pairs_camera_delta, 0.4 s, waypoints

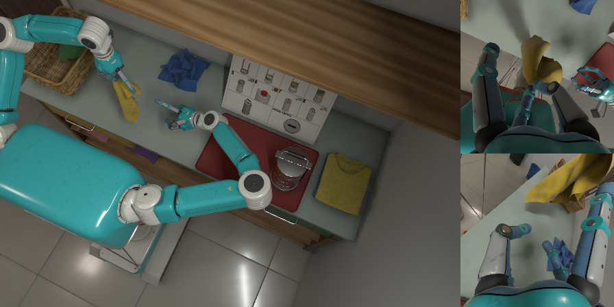R -222 -140 1278, -81 -17 57, 40 -86 31, 30, tips 0 -22 123, 95 0 110, 0 21 123, -90 0 114. L -378 -259 1154, 0 34 94, 69 -68 25, 0, tips 0 -1 122, 75 0 122, 0 -9 128, -83 0 119. Base. Camera 1330, 0 -34 -94

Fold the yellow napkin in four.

R: position x=-26 y=+5 z=+15 rotation rx=+3.6 ry=-1.4 rz=-1.9 grip=-1 thumb thumb_x=+0 thumb_y=+0 thumb_z=+0 index index_x=+2 index_y=+0 index_z=-1 middle middle_x=+0 middle_y=+0 middle_z=+0 ring ring_x=-4 ring_y=+0 ring_z=-4 | L: position x=+0 y=+0 z=+0 thumb thumb_x=+0 thumb_y=-24 thumb_z=-21 index index_x=+0 index_y=+0 index_z=+0 middle middle_x=+0 middle_y=+47 middle_z=-42 ring ring_x=-2 ring_y=+0 ring_z=-2
